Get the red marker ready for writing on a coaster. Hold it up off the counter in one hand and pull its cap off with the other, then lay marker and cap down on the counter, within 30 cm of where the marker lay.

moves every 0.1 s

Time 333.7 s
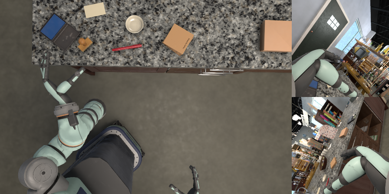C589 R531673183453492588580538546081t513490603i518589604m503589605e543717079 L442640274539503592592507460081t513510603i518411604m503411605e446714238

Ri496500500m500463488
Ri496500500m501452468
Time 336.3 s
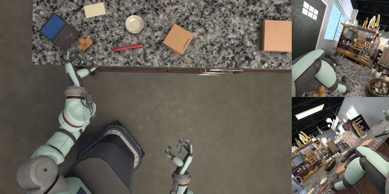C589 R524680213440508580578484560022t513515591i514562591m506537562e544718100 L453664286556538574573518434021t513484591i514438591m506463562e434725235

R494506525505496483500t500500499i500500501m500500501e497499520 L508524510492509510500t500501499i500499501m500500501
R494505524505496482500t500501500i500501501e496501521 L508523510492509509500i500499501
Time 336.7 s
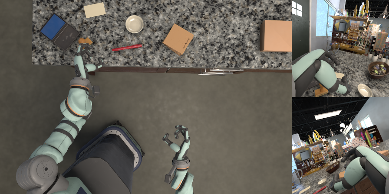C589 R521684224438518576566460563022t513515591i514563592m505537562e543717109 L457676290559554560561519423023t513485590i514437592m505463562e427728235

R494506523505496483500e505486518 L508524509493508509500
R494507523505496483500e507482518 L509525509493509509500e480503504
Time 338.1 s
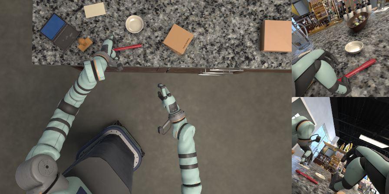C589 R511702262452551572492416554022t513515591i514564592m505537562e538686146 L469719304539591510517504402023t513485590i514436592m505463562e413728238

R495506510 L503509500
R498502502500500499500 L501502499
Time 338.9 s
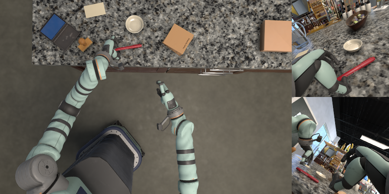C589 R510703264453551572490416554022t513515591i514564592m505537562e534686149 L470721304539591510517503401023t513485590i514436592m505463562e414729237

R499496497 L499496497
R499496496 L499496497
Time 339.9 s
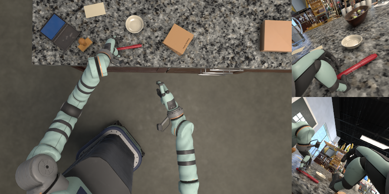C589 R510703263453551572491416554022t513515591i514564592m505537562e535686149 L471728307540591507517500402015t514481591i514442592m505463562e415731235

L500508499500500500500t500498500i500505500
L500505499t500497500i500505500
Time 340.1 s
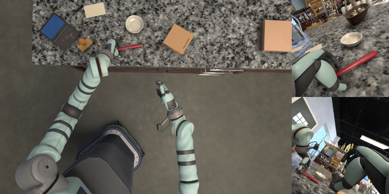C589 R510703263453551572491416554022t513515591i514564592m505537562e535686149 L471730307540591507517500402013t514479591i514445592m505463562e416732234

L500502498t501497500i501505500
Lt501496500i501505500
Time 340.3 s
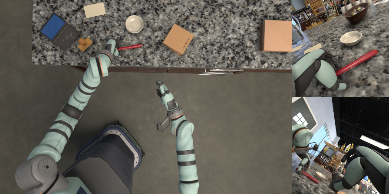C589 R510703263453551572491416554022t513515591i514564592m505537562e535686149 L471731307540591507517500402010t514478590i515448592m505463562e416732233

L500500499t500496500i500505500
Lt500496500i500505500
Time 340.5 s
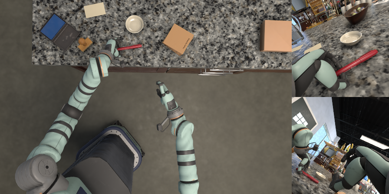C589 R510703263453551572491416554022t513515591i514564592m505537562e535686149 L471731306540591507517500402006t515476590i515451592m505463562e416732233

Lt499501500i500505500
Li501505500
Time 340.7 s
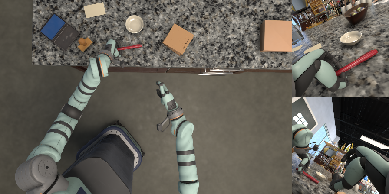C589 R510703263453551572491416554022t513515591i514564592m505537562e535686149 L471731306540591507517500401004t515475591i515453592m505463562e416732233

Lt500499499i501501499
Lt500494498i501504497m500500499
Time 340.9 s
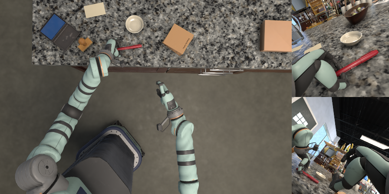C589 R510703263453551572491416554022t513515591i514564592m505537562e535686149 L471731307540591507517500402005t515476590i516455592m505463562e416732233

L500498497t500490497i501506496m500500497
R498500499 L500491494t500491497
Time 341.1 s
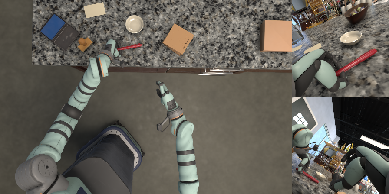C589 R510703263453551572491416554022t513515591i514564592m505537562e535686149 L471731306540591507517500402003t515475590i516455591m505463561e416732233

R495503499 L500483489m500500497
R493504499 L501478477501500500500t501496498i501504498m500500497
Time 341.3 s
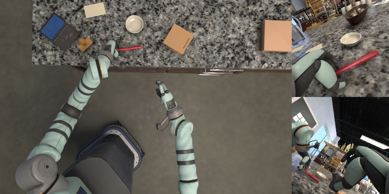C589 R509704264453551572491416554022t513515591i514564592m505537562e534687149 L471728304540591507517500402002t514474590i516455591m505463559e415732234

R492504498 L502478464t501497499
R491505498 L502480454501500500500t501496499m500500497
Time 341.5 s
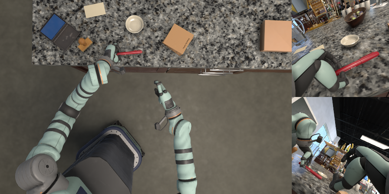C589 R508705264453551572491416554022t513515591i514564592m505537562e534688149 L471724297540591508518501402002t515474590i516454592m505463557e412732235

R491506499 L502483449501501500500i500505497
R492506500 L503485447501501500500t500494498i500506497m500500498e476488514
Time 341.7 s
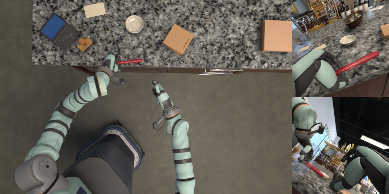C589 R506707264453551572491416554022t513515591i514564592m505537562e533689150 L471720286540591509517502402003t515474590i516454592m506463556e408732235

R492506500e495502504 L503486448i501507496m500500498e472474526
R493505499e495501504 L502488454t501493497m500500498e477465530
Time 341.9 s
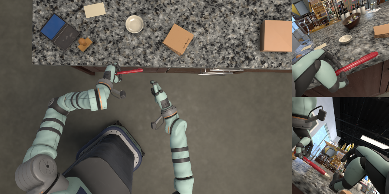C589 R504708264453551572491416554022t513515591i514564592m505537562e532690150 L472718275540591510517504402002t514474590i516454592m506463555e402726241

R494503499 L502489460500501501500t501492497e486465527
R495503499 L501489468m500499499e494468522
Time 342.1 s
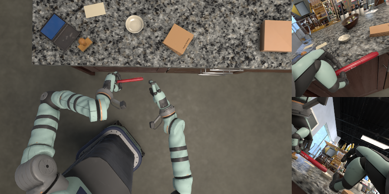C589 R503709265453551572491416554022t513515591i514564592m505537562e531691151 L473716267540591511517504402002t515474590i516455592m506463554e398718247

R496503498 L501491476e498472517
L500494486e500484510
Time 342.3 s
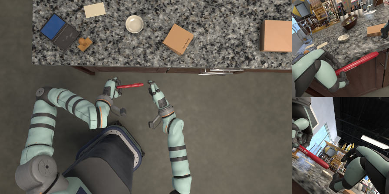C589 R502711265453551572491416554022t513515591i514564592m505537562e531691151 L473714262539591511517504401002t515473590i516455592m506462553e397712251

L500497495499500500500e501496503
Lt501494498
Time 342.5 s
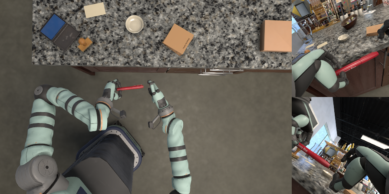C589 R502711265453551572491416554022t513515591i514564592m505537562e531692151 L473714261539591510517504401003t515473590i516455592m506462553e397710252

Lt501497499i501504498
R497499498t500503500i500497500 Li501503498
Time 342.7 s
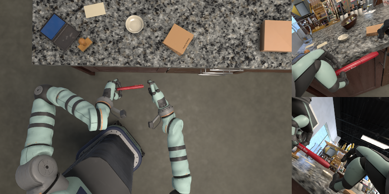C589 R502711265453551572491416554022t513515591i514564592m505537562e531692151 L473714261539591510517504401003t515474590i516455592m506462553e397710252

R488501497500502501500t501505500i501495500 Lm500501501
R478503496500504502500
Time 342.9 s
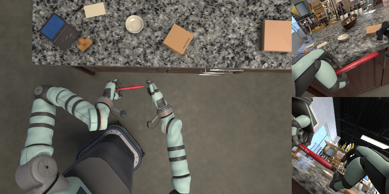C589 R500711265454551572492416554019t513517591i514561592m505537562e530693150 L473714261539591510517503401003t515474590i516454592m506462553e397710252

R477503496500504502500i501495500
R482502498500503502500t500502500i500495500
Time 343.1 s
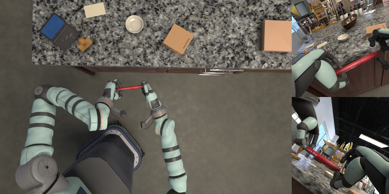C589 R495712264455551574495416554015t514520591i515559592m505537562e529698149 L473714261539591510517503401003t515474590i516454592m506463554e397710252

R490501498500502501500i500495500
Rt500502500i500495500
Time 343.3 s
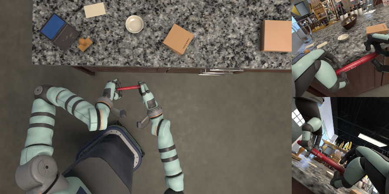C589 R492713264456550574497416555013t514521591i514555592m505537562e528701149 L473714261539591510517503401003t515474590i516454592m506463554e397710252

Rt501503500i501495500 L500498498
Rt501504500i501495500
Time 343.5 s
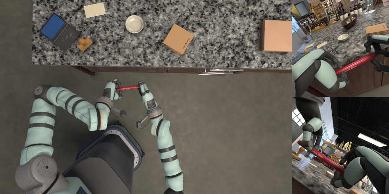C589 R492713264456550574497416555010t514522591i515553592m505537562e528701149 L473714261539591510517503401003t515474590i516454592m506463554e397710252

Rt501504500i501495500
Rt500504500i500495500
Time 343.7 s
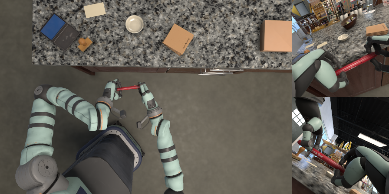C589 R492713264456550574497416555006t515525591i515550592m505537562e528701149 L473714261539591510517504401003t515474590i516454592m506463554e397710252

Ri500495500
Rt500500499i500498499
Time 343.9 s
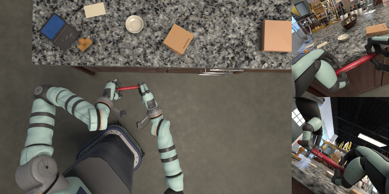C589 R492713264456550574496416555004t515525591i515548592m505537562e528701149 L473714261539591510517504401003t515474590i516454592m506463554e397710252

Rt500503497i501496496m500500498
Rt501507496i502493495m500500497
